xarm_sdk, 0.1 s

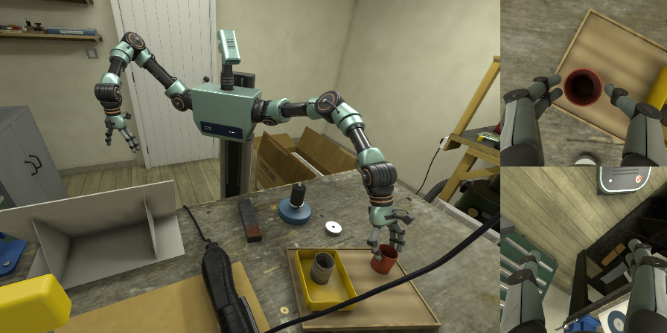R 411 -360 146, 0 0 -100, 0 100 0, 126, tips 0 -75 146, 12 74 147, -12 74 147. L 565 731 85, 33 33 -88, 71 -71 -1, 64, tips 0 40 145, 12 -41 147, -12 -40 147. Base. Camera 1131 443 636, -82 -23 -52, -30 95 6
right.set_servo_cartesian([411.3, -360.5, 146.1, -180.0, -0.1, -180.0])
right.set_gripper_position(850)
right.move_thumb(0.0, -74.9, 145.6)
right.move_index(11.5, 73.6, 146.7)
right.move_middle(-11.5, 73.6, 146.7)
left.set_servo_cartesian([564.7, 730.5, 85.1, -179.6, -28.0, 44.7])
left.set_gripper_position(428)
left.move_thumb(0.0, 40.2, 145.3)
left.move_index(11.5, -40.7, 146.7)
left.move_middle(-11.5, -40.2, 146.6)
base.move(0.0, 0.0, 0.0)

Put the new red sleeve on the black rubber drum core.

right.set_servo_cartesian([410.8, -360.8, 146.1, -180.0, -0.1, -180.0])
left.set_servo_cartesian([564.6, 730.3, 70.8, -179.7, -28.1, 44.7])
left.set_gripper_position(339)
left.move_thumb(0.0, 33.7, 145.2)
left.move_index(11.5, -31.9, 146.7)
left.move_middle(-11.5, -33.7, 146.1)
